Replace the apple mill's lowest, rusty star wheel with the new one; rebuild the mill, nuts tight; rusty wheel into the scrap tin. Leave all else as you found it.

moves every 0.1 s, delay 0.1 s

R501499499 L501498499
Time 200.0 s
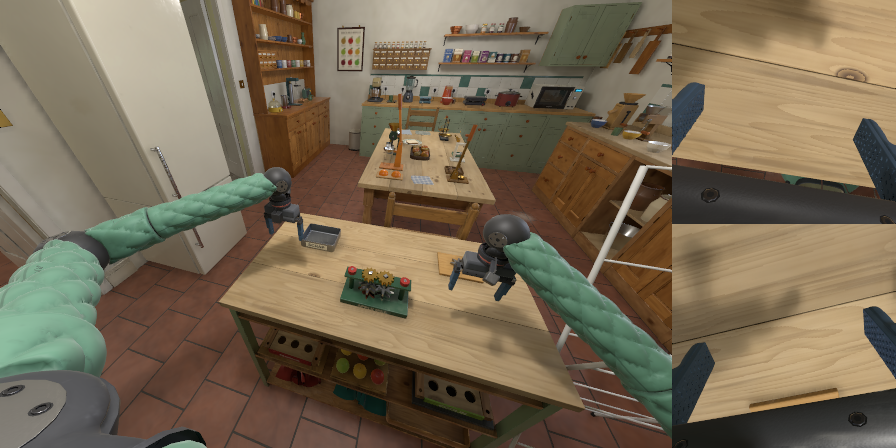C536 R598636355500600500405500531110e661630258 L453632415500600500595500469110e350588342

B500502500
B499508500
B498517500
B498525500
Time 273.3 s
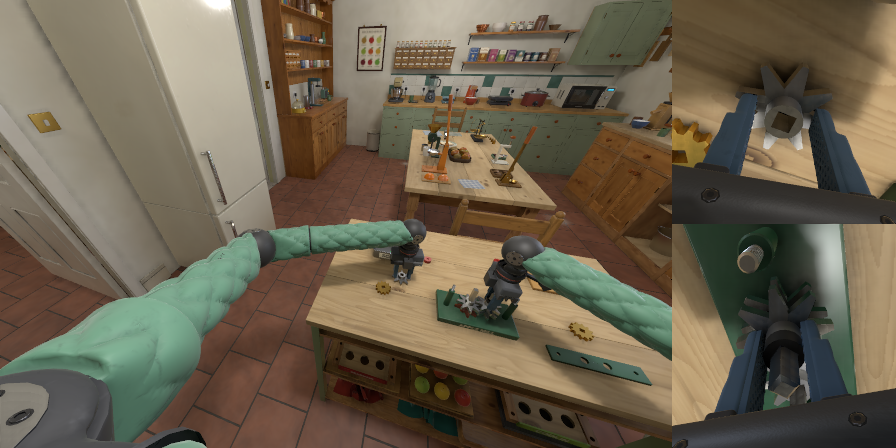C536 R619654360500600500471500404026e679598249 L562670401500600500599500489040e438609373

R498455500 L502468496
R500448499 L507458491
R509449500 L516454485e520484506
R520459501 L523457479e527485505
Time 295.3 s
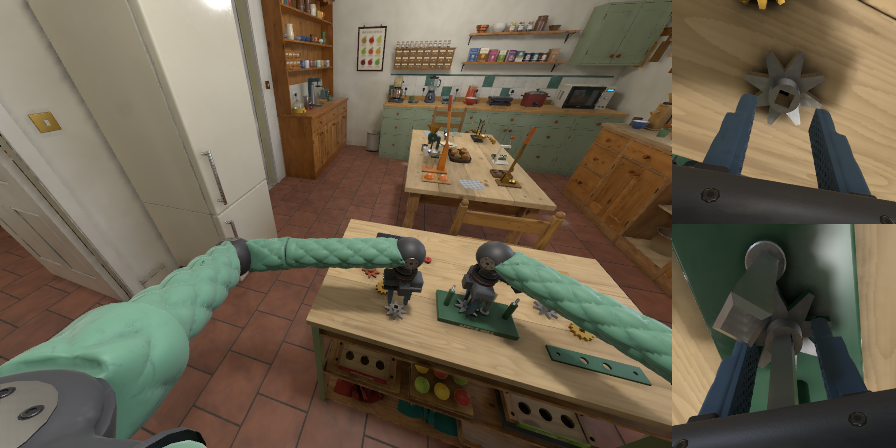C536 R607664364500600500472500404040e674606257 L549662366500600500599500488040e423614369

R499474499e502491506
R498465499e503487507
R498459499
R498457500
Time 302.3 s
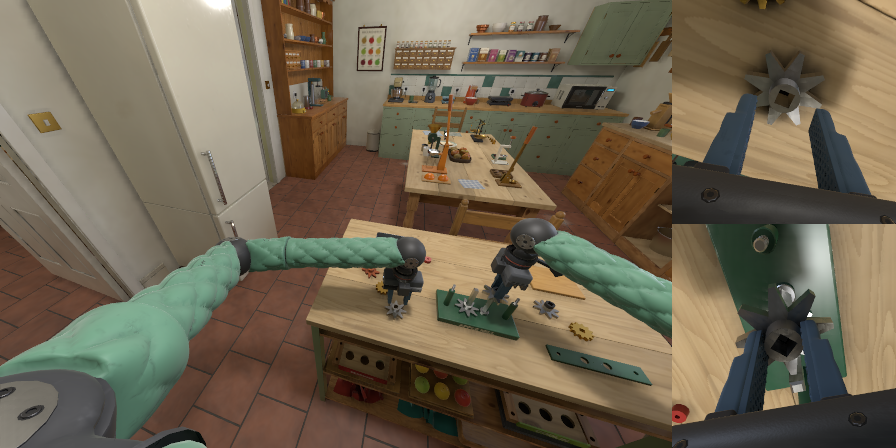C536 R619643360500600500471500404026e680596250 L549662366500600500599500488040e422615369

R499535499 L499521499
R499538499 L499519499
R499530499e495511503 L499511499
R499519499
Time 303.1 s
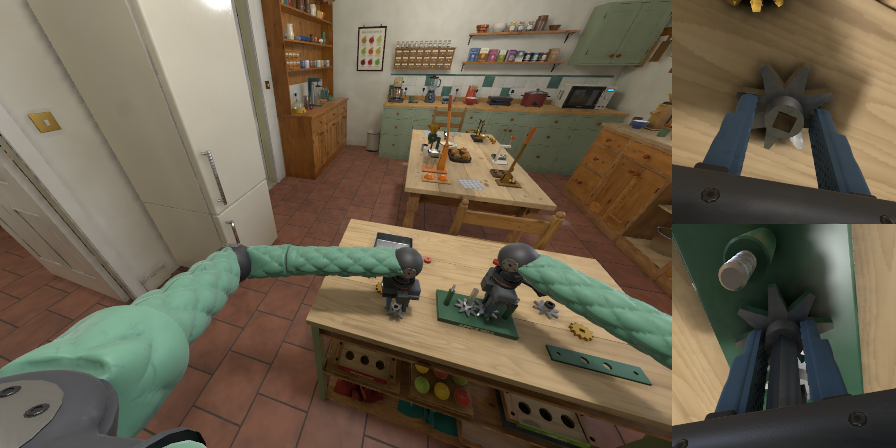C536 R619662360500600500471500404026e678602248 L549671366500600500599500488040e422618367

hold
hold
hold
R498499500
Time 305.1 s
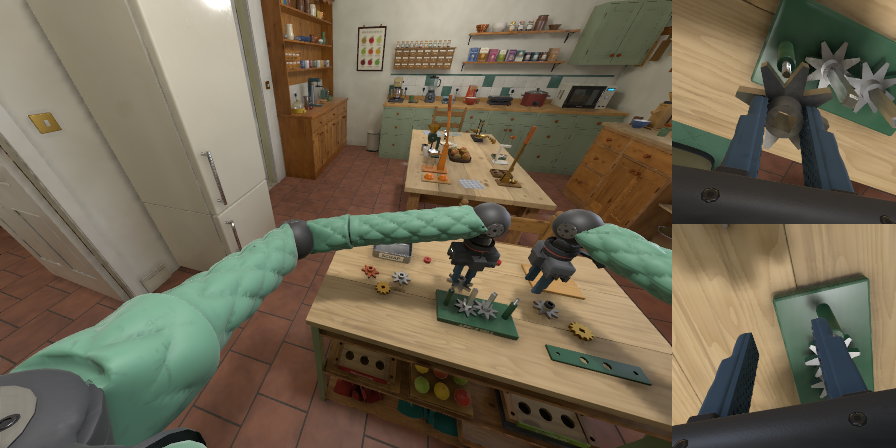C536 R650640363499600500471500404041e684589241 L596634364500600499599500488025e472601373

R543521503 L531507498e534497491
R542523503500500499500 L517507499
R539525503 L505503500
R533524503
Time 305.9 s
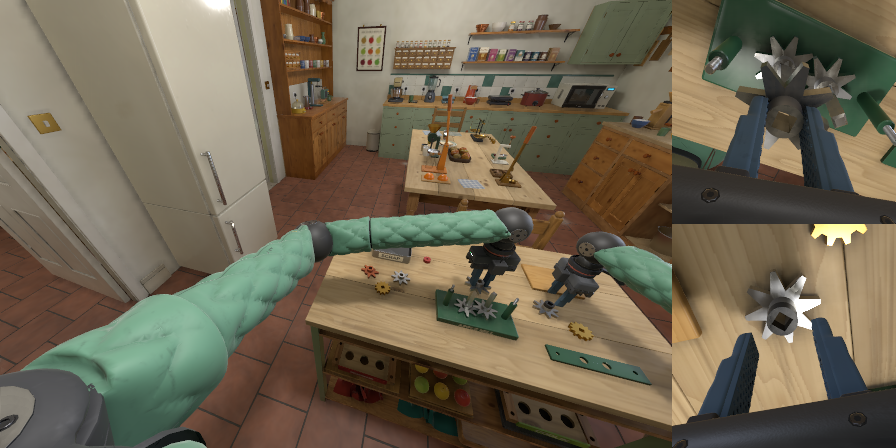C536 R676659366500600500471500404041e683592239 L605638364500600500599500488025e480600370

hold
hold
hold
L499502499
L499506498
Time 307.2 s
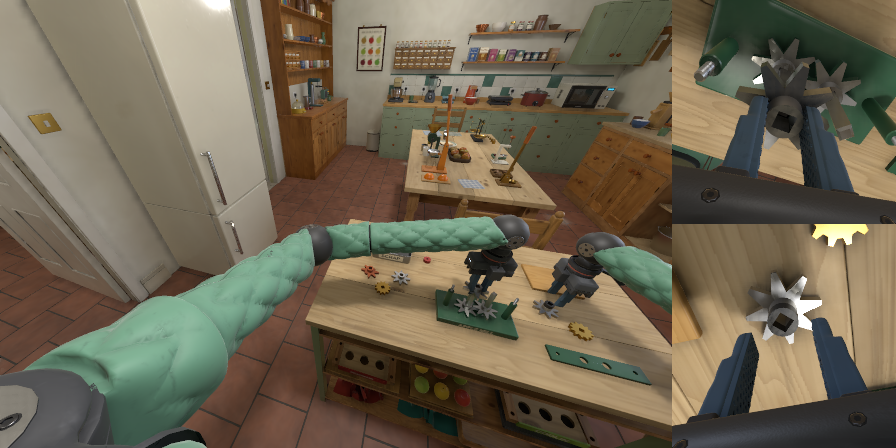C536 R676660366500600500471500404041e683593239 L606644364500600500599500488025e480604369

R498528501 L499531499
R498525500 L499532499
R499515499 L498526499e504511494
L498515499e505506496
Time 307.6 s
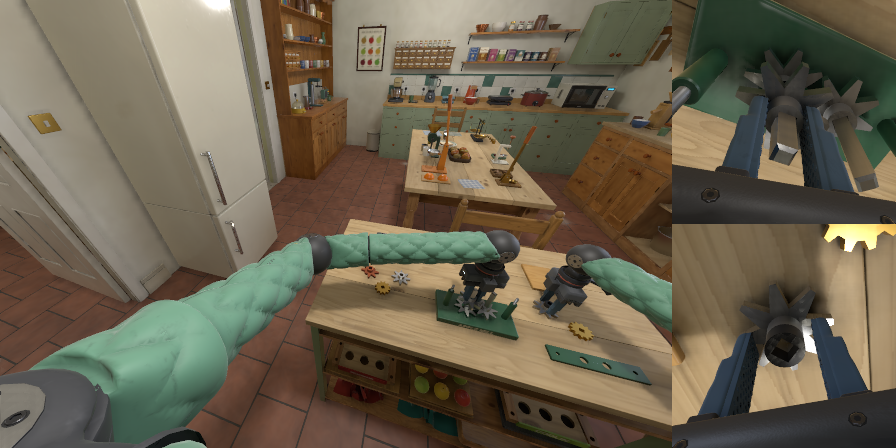C536 R675671366500600500471500404041e681597240 L605658364500600500599500488025e479610367

Re498501508 L499505499e506503497
L499499499e507500498
hold
hold
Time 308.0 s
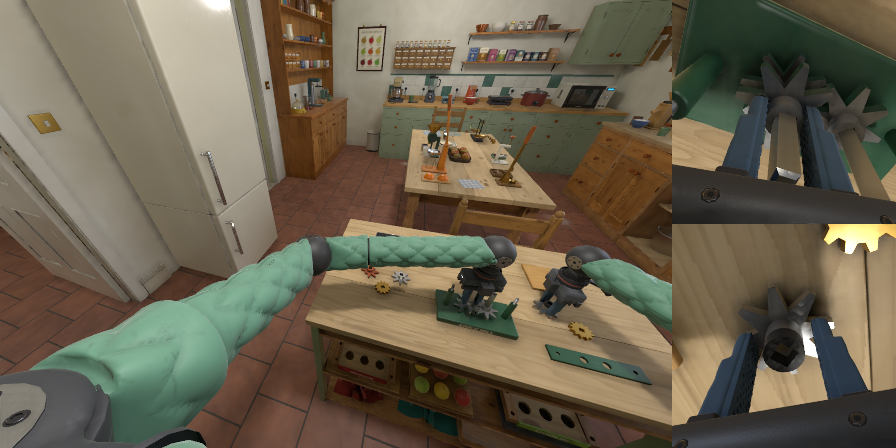C536 R676671366500600500471500404041e682596241 L606659364500600500599500488025e479610367

R499498500500500500460 L499499499500499500515
hold
hold
R499498499
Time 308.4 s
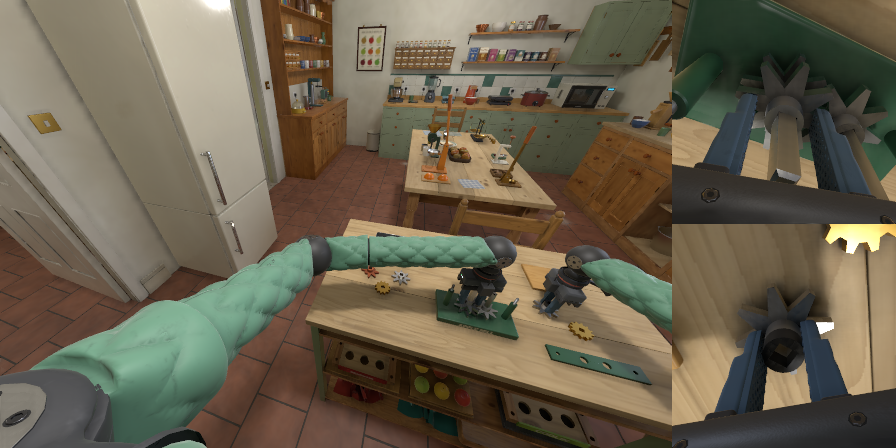C536 R675671366500600500471500404026e681596241 L606660364500600500599500489040e479610367

R499496499 L499496500
R498485499 L499485500
R496472499 L499472499
R490460498 L498459498
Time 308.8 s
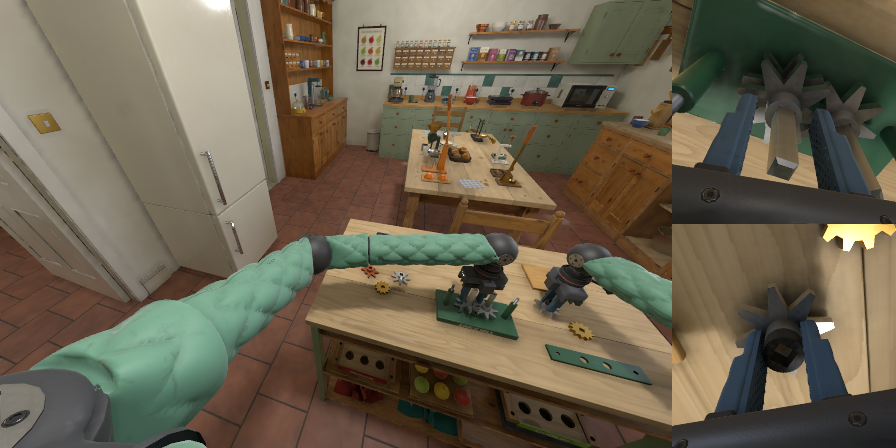C536 R675666366500600500471500404026e682594240 L606654364500600500599500489040e479608367

R483452497 L497451500
R475451497 L492450505e504477508
R468457497 L485458511e496477510
R462464496 L474475520e483488509
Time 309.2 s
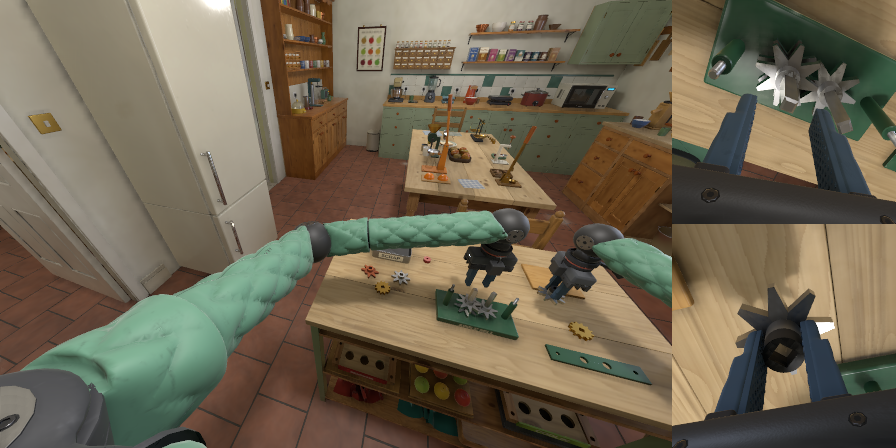C536 R665647365500600500471500404026e684590240 L603635366500600500599500489040e477598372

R458469496 L464493528
R455475496 L461508531
R451479495 L461516531
R450484494e496503515 L463521529
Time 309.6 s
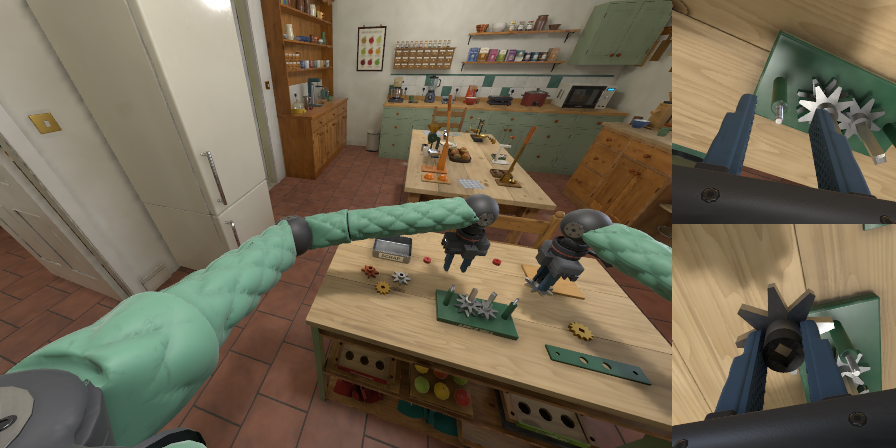C536 R644636363500600500471500404026e684589242 L586638380500600500599500489040e462600375

R450489494e495504517 L464524528
R449493494 L465527527
R451499494 L466528526e474508499
R461505495 L466530526
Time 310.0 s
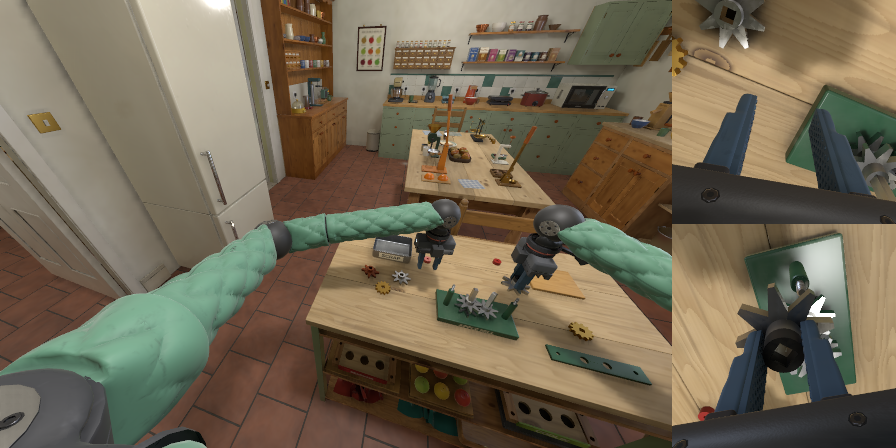C536 R626634361500600500471500404026e682590248 L573648391500600500599500489040e447604375

R472509497 L467531525
R485506498 L474528519
L483520513
L490511507
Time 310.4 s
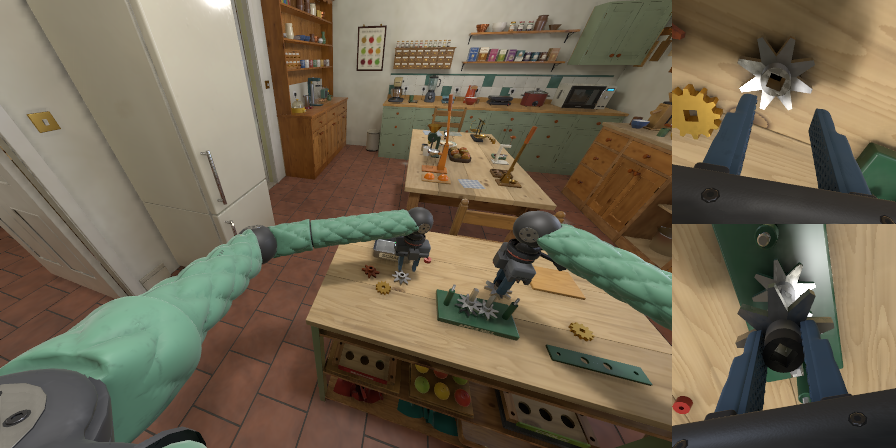C536 R619637360500600500471500404026e681593250 L562661400500600500599500489040e438608373

hold
hold
hold
R498501500
R498505500
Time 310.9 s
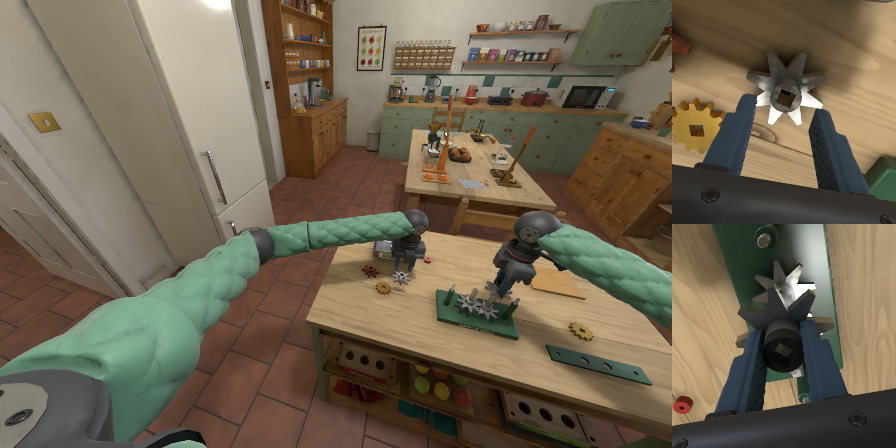C536 R619637360500600500471500404026e680593250 L561662401500600500599500489040e437608373

R499509500
R499510499
hold
R499501499
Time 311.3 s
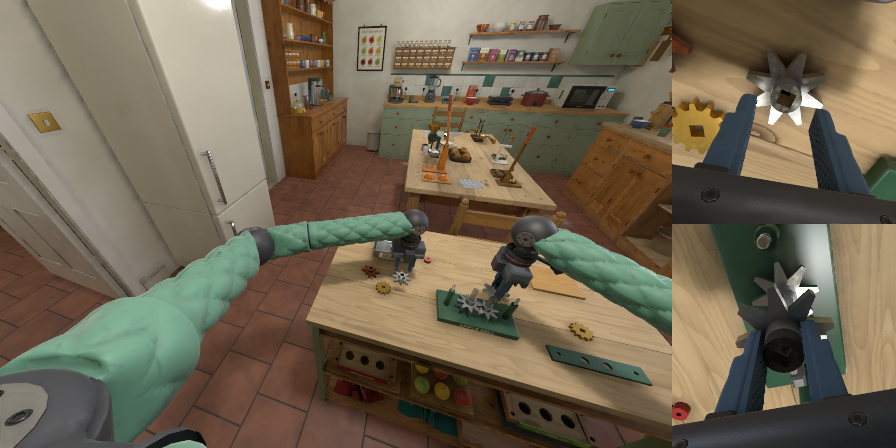C536 R619642360500600500471500404026e680595250 L561662401500600500599500489040e437608373

hold
hold
R498514500 L500508499
R498530500 L500517500
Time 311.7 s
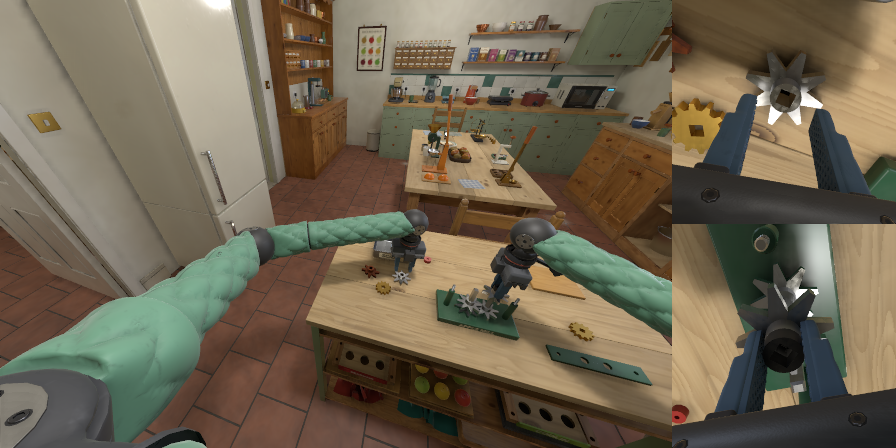C536 R619643360500600500471500404026e680596250 L561662401500600500599500489040e438609373

R499532499 L500521500
R500523499 L500517500e507505498
R499512499 L499510499e506503499
L498502499501500500500
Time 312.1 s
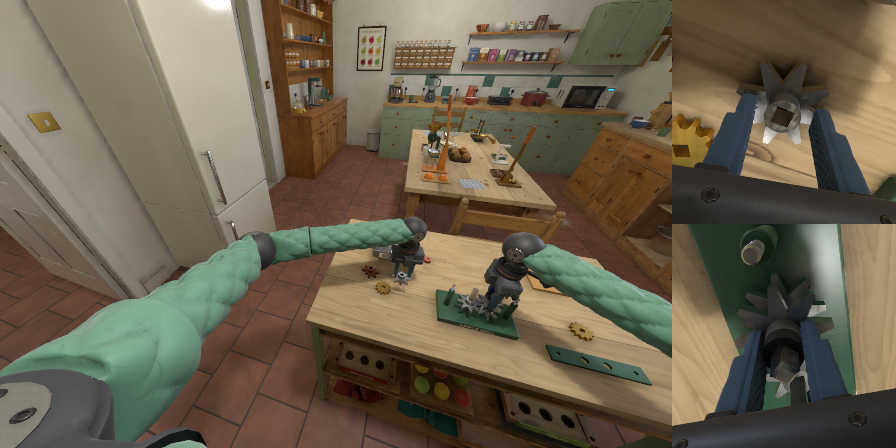C536 R619656360500600500471500404026e679600249 L562670401500600500599500489040e438611372

hold
hold
R499498499500500500532 L499498500500500500460
hold
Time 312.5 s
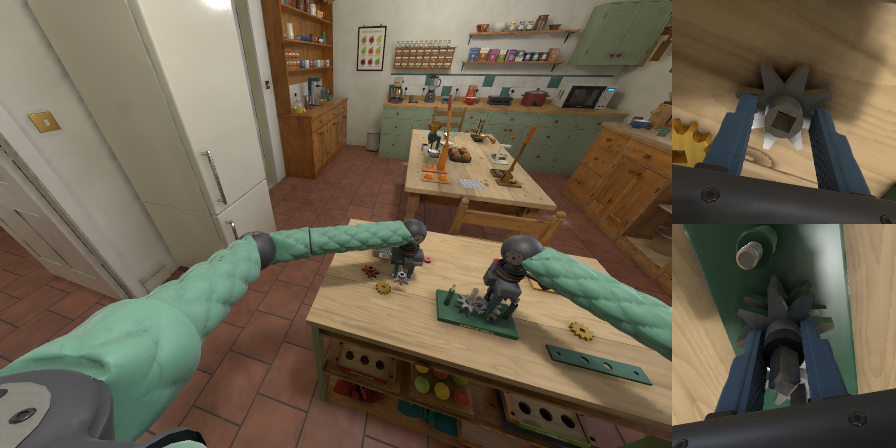C536 R619656360500600500471500404026e679600249 L562671401500600500599500489040e438611372

R499498500
hold
hold
hold
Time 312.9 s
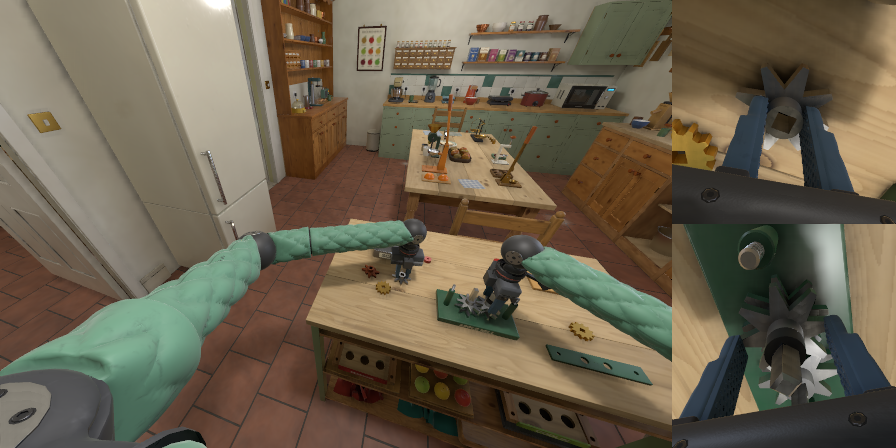C536 R619656360500600500471500404058e679600249 L562670401500600500599500489025e438611372

R499497499 L499496499
R499489499 L500486498
R498478499 L501473497
R498466499 L505460494
R500458498e503484507 L511453489
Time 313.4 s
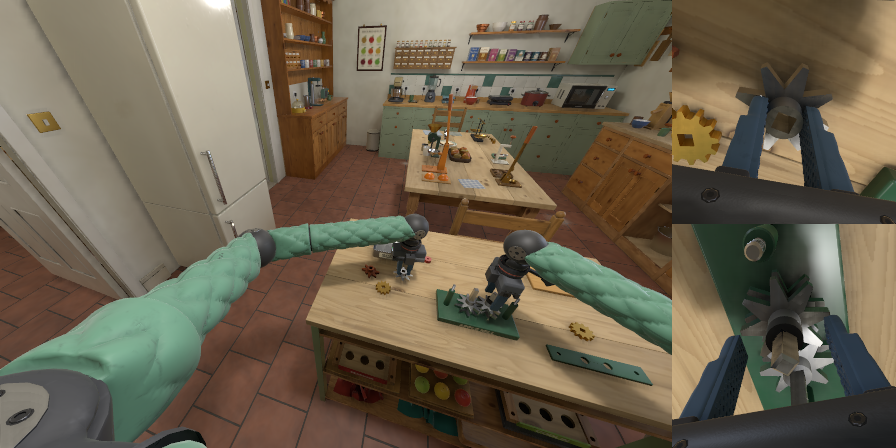C536 R618648360500600500471500404058e679597249 L563661399500600500599500489025e439608373

R507456494 L517453484
R517460489 L523457480e527484505
R528477482 L528464476e532488503
R538492476 L531469473e535491501
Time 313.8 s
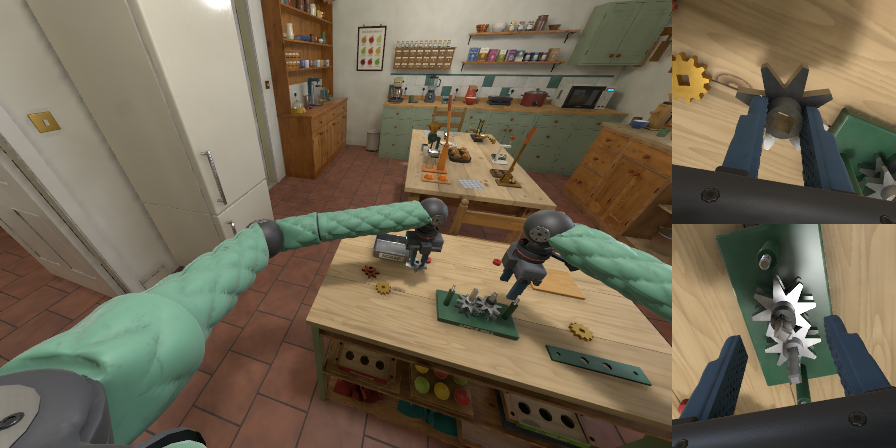C536 R626633356500600500471500404058e684589243 L573644392500600501599500489025e448601376

R543505472 L534475470e539494499
R542512473 L535480469e540497496
R540518474 L535484468e542498494
R539521475 L536488468e543497493
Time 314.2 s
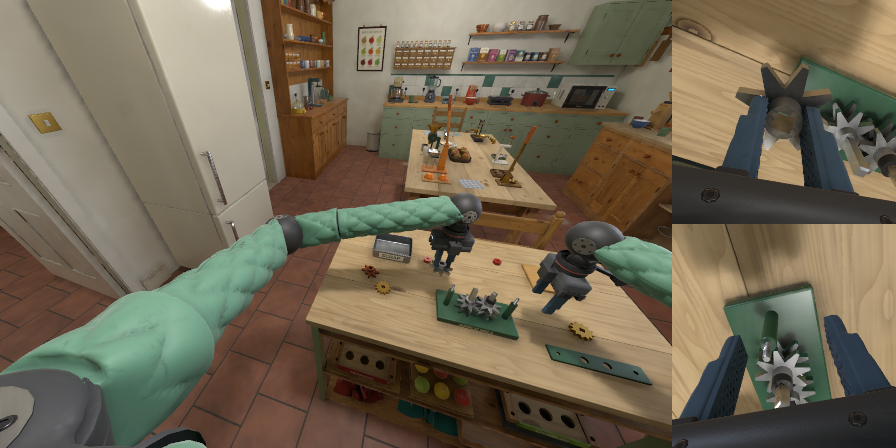C536 R644638345500600500471500404058e687584226 L588635379500600500599500489025e463599375

R539523475 L537494468e545500490
R538524476 L536499469e542502488
R538526475 L529505474e534505488
R536526476 L518508483e523505491
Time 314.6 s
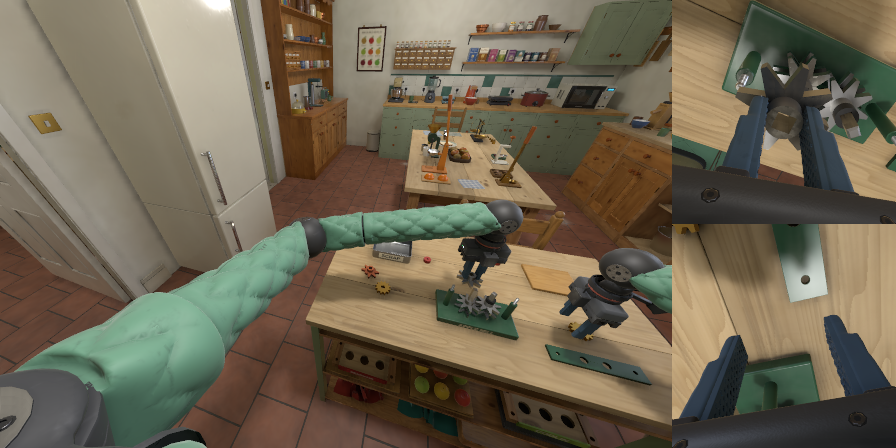C536 R661650335499600500471500404058e689580212 L603635367499600501599501489025e478599372

R536528476 L508506491
R533527479 L501500497
R527524483
R520520487
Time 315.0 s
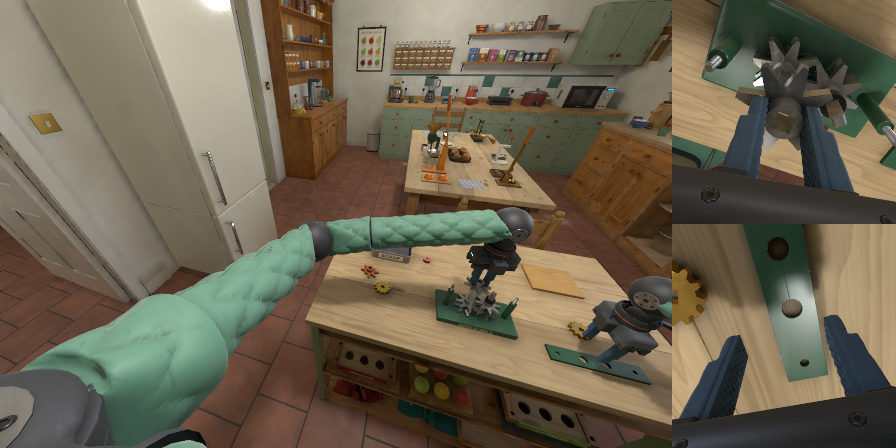C536 R677663325500600500471500404058e689578203 L605637364500600500599500489025e480600371

R510510492
R502502497
hold
hold
L499501500
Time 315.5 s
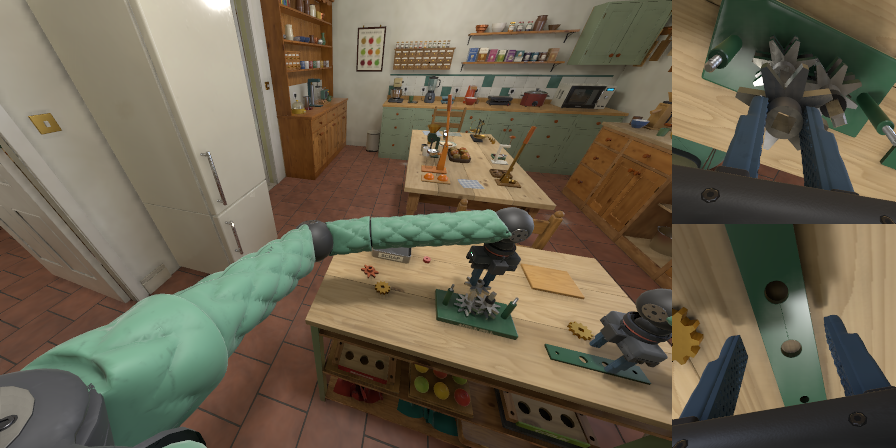C536 R678665324500600500471500404058e689578201 L605637364500600500599500489025e480600371

L499505500
L499509500
L499509500
L498506499
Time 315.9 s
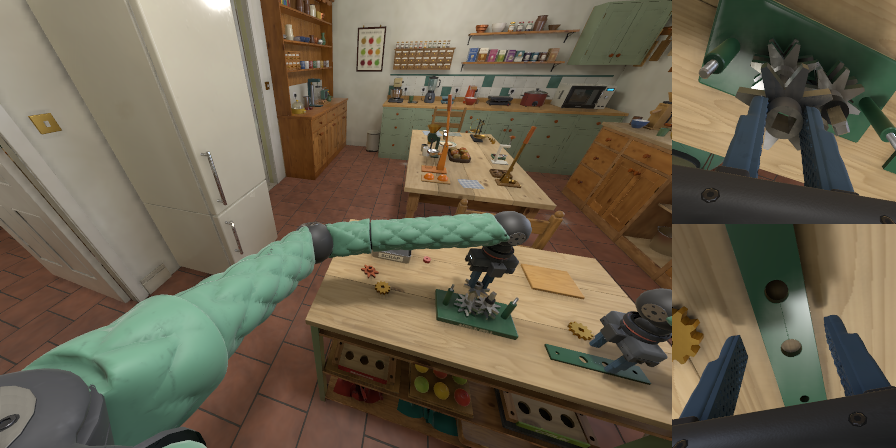C536 R678665324500600500471500404058e689578201 L606641365500600500599500489025e480602370

hold
hold
hold
R499506499 L499511499
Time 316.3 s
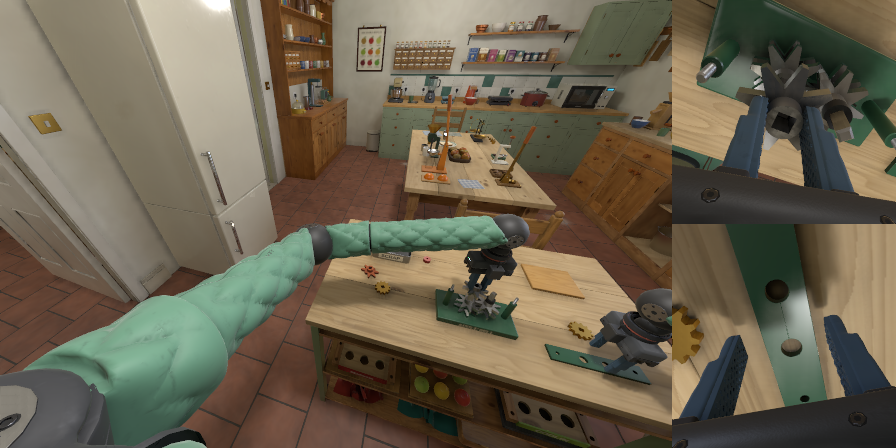C536 R678665324500600500471500404058e689578201 L605642365500600500599500489025e480602370

R498515499 L499523499
R498518500 L499526499
R499515500 L499518500
R499508499 L499509500
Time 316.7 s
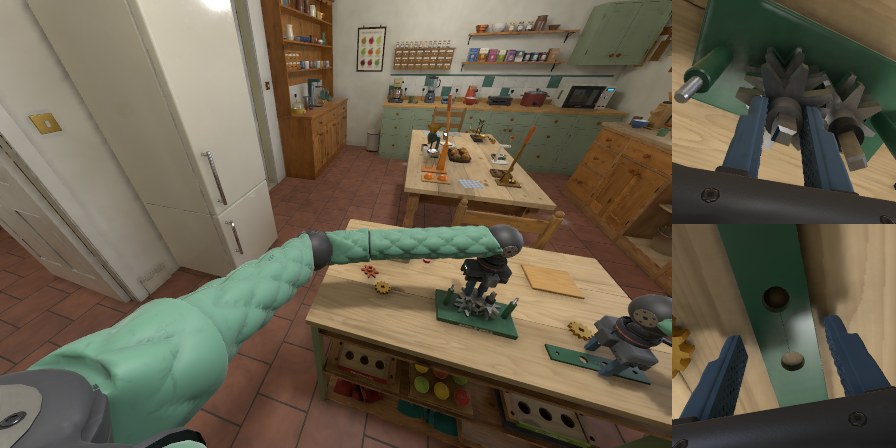C536 R678673324500600500471500404058e688580203 L606653365500600500599500489025e479607368

R499501498
hold
hold
R499498500500500499460 L499498499500500500517
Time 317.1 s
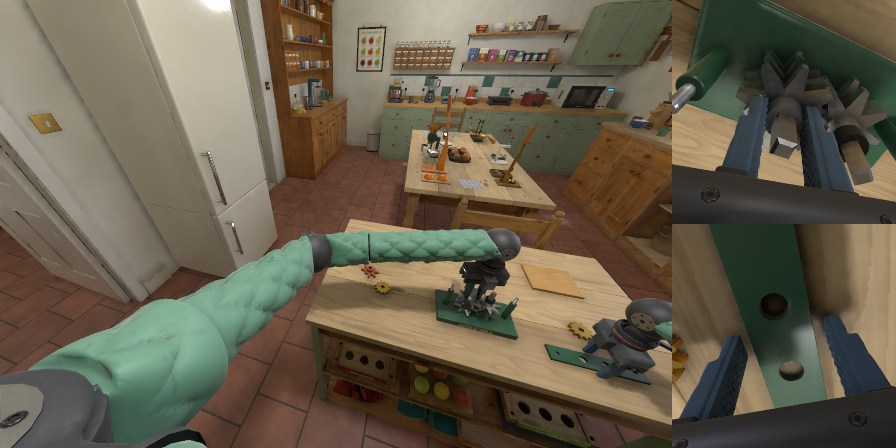C536 R678673324500600500471500404058e688581203 L606653365500600500599500489025e479608368

R499498500500500499460
R499498500500500500460
R499498500501500500490
R499496500501500500490 L499495499
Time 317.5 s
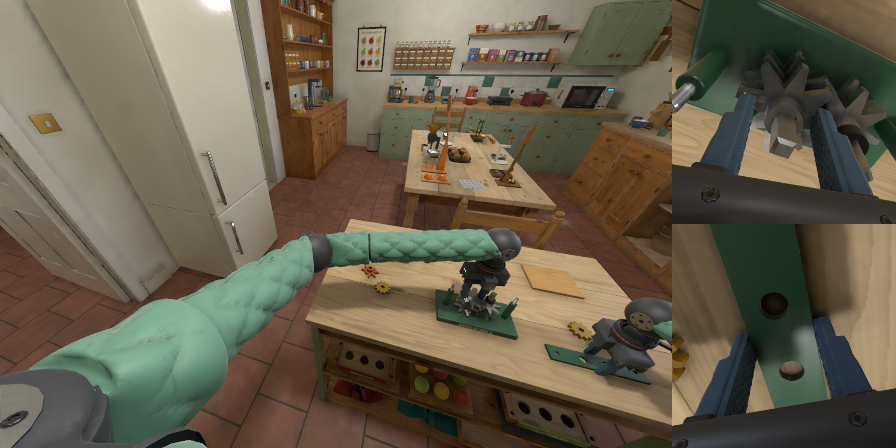C536 R678673324500600500471500404044e688581203 L606653365500600500599500489042e479608368

R498485500500499500490 L499476499e506488503
R497471501 L498456501500498499500e507480506
R492457502500500500500 L496449509500492499500e507479506
R487449505 L494457518499485500500e506483504
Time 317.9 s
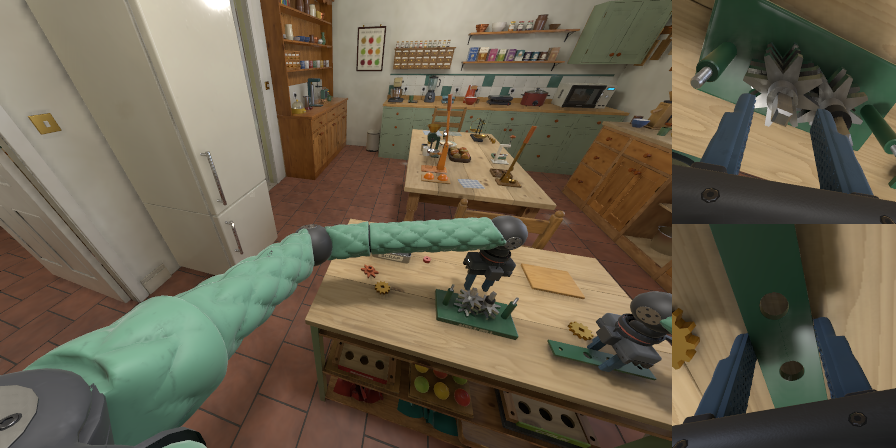C536 R677664324500600500471500404044e688578201 L605639366500600500600500494042e479601371

R481447510 L492475534500481500500e503489503
R475452514 L490495546500480500500e500495502
R469459518 L489511551500480500500
R465464520 L489519550500480500500
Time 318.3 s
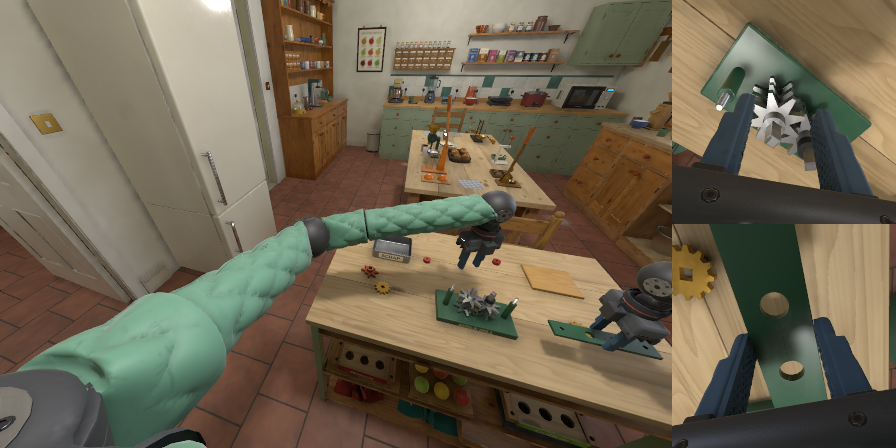C536 R667644330500600500471500404044e689576206 L602635384500600500597500523042e477598373

R461470521 L489524548500480500500
R459475522e498512536 L490525545501481500500
R456479524e496514542 L491527545501480500500
R455483525e494516544 L491529544501480500500
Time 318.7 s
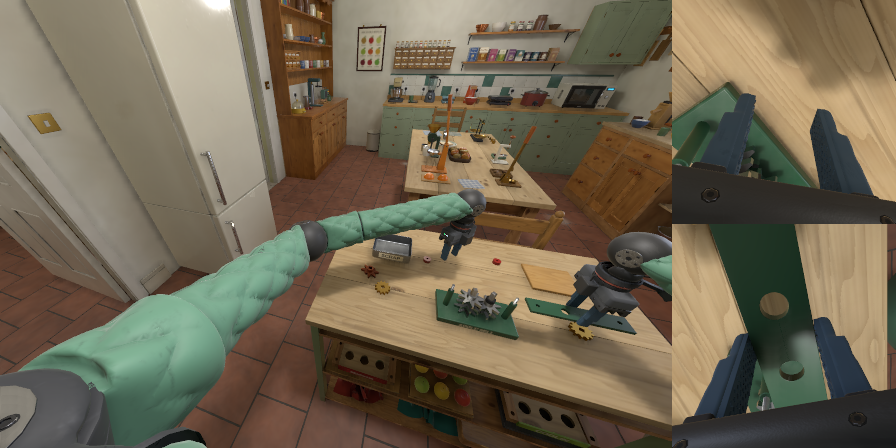C536 R650634340500600500471500404044e688580219 L598646405500600499586501551042e476602371

R455489525e492518545 L491532542501481499500
R454493525e490519546 L490533541501481499500
R454497525e488519546 L492529532501480500500
R454500525e486518546 L495521522501482500500
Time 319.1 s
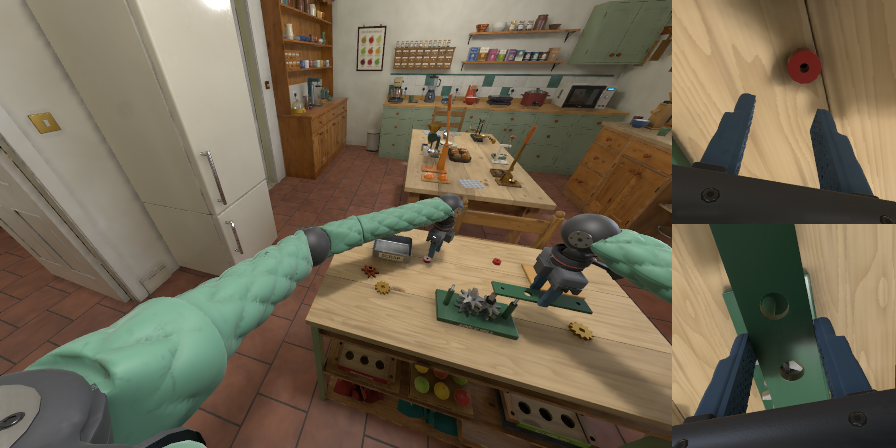C536 R631632351500600500471500404044e685587237 L595660422500600499568501574042e479605369

R454504525 L497512511501489500500
R458509523
R466514517
R478514510
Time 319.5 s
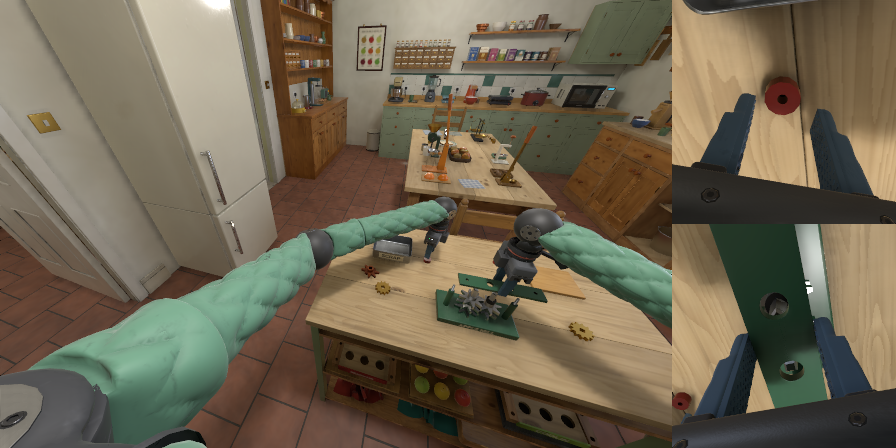C536 R614637360500600500471500404044e679594253 L594664424500600500560500580042e480606368

R489508505
hold
hold
hold
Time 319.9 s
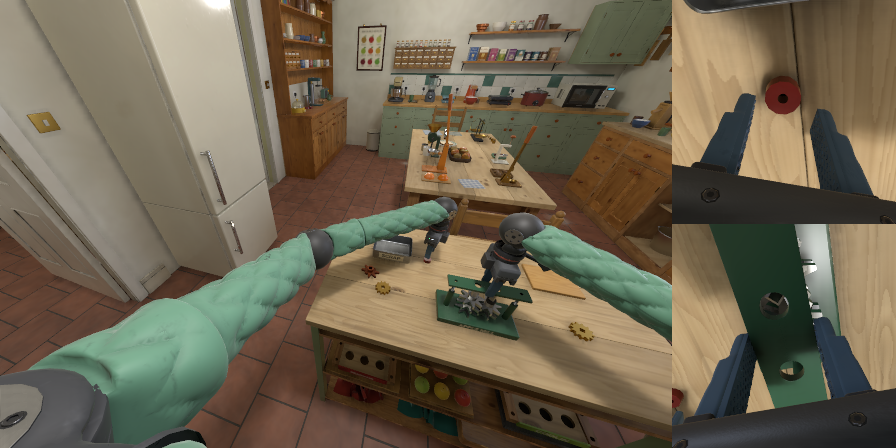C536 R612640362500600500471500404044e677596255 L595664424500600500560500580042e480606368

R499501499 L498508499500495499500
R499505500500501500500 L498517499500491499500
R499509500 L498521499500493500500
R499511499 L499518499
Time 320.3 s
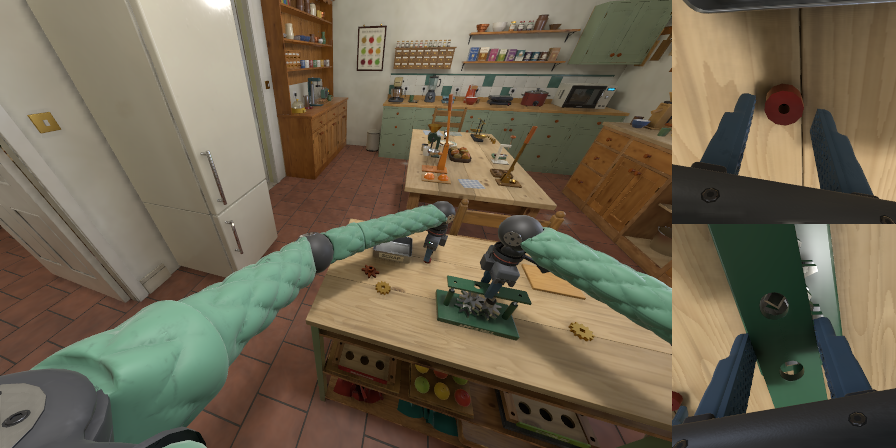C536 R612643362500600500470500404044e677597254 L595670424500600500553500585042e481609366

R499514498 L499511499e514500495
R498518499 L499503499
R498509500
hold
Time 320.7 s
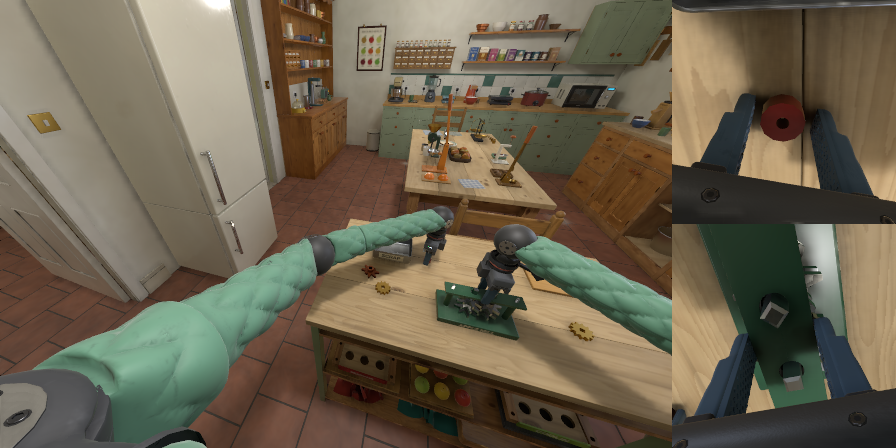C536 R612650362500600500470500404044e676600254 L594673424500600500553500585042e481609366

hold
R499497499
R499499499500500499510 L499498499500500500460
R499499499500500499509 L499498499500500500460
L499498499500500500460
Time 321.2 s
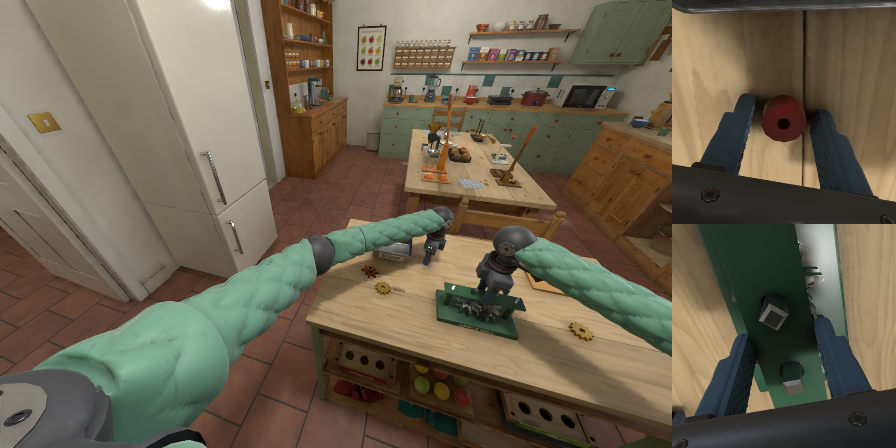C536 R612650362500600500470500404054e677600254 L594673424500600500553500585042e481609366

L499498499500500500464
hold
hold
R499495499
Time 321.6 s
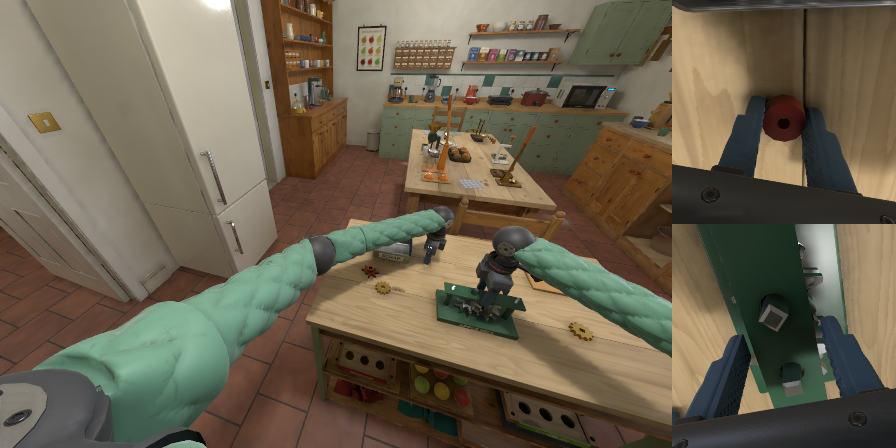C536 R612650362501600500470500404053e677600254 L595673424500600500553500585028e481609366

R498482499
R500468501500498500500
R507464509500492500500
R516468519500485500500
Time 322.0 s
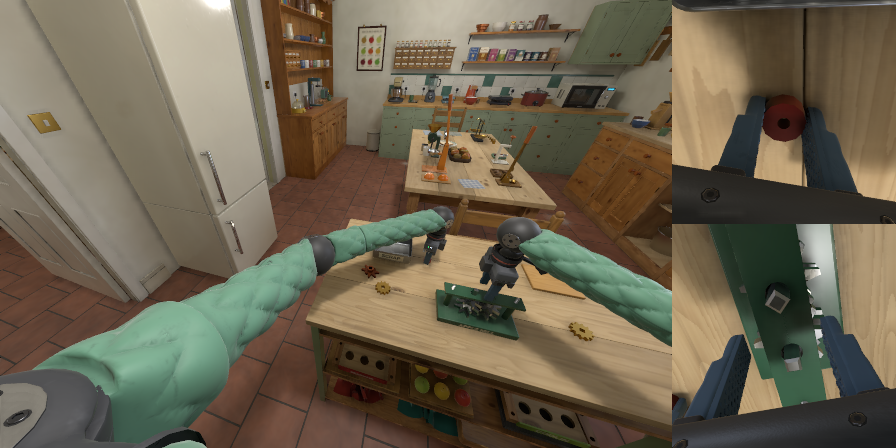C536 R613640364500600500475500403053e677596256 L595673425500600500553500585028e481609366

R527480530500481500500e497487519
R533495537500480500500
R536505540500480500500
R536511540500480500500
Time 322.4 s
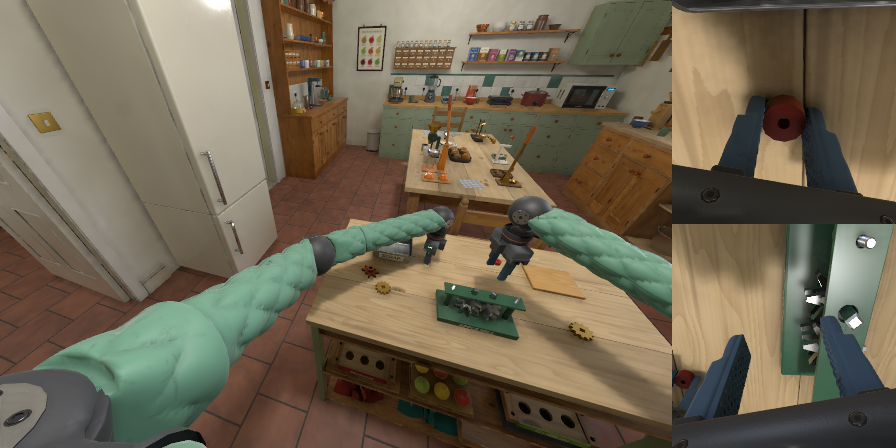C536 R627636379500600500504500400053e676592263 L595673424500600500553500585028e481609366

R536514539501480499500
R535516538501481499500
R535518538501480499500
R535520537501480499500 L499496498500501500500
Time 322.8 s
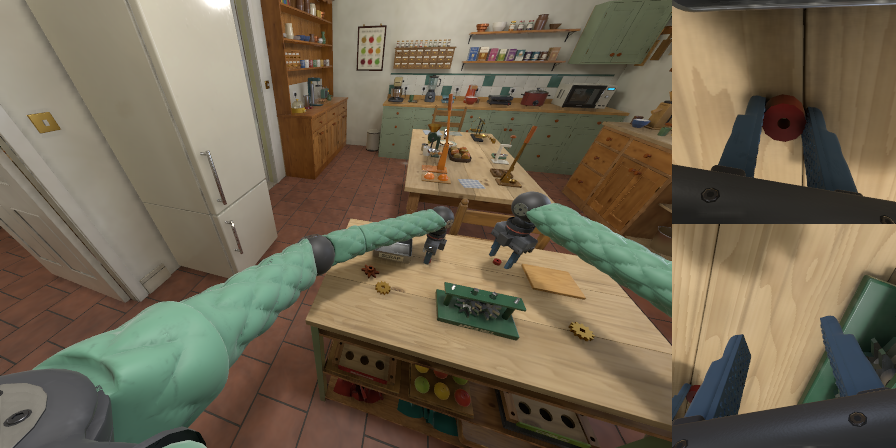C536 R643644396500600500534500406053e671592272 L594673424500600500553500585028e481609366

R535522538501480499500e479502535 L498487492500504500500
R534523537501481499500e476501539 L498476483500507499500
R533525537501480499500 L497467472500512499500
R530526533501480499500 L497464463499516500500
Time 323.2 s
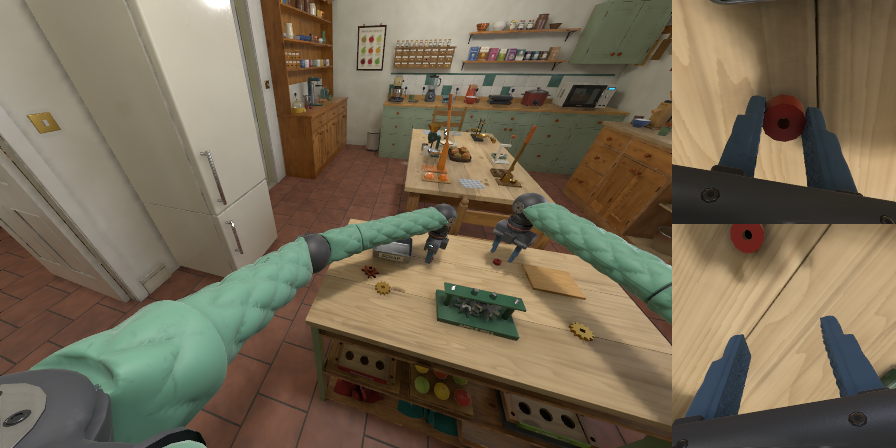C536 R658654412500600500560500420053e664592284 L594665417501600501562499579028e476609367

R525525526501480499500 L496462459499518501500
R517521518501482499500 L497464458499517500500e495493505
R509513509501489499500 L497464455500518500500e495492505
R502503502500496499500 L497465456500518500500e498492504
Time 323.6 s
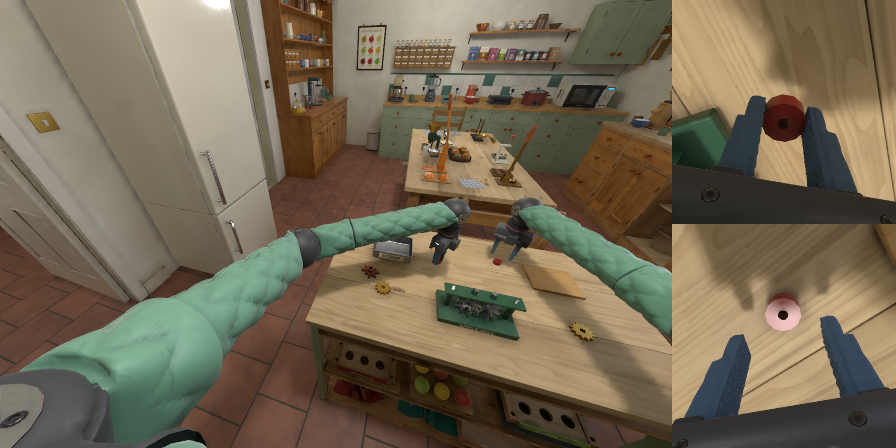C536 R666663420500600500578500437053e656593293 L593648397501600501582499557028e469606370

L496466455499517501500
L496467454499517501500
L497469454499518500500
L497472455500518500500e503484505
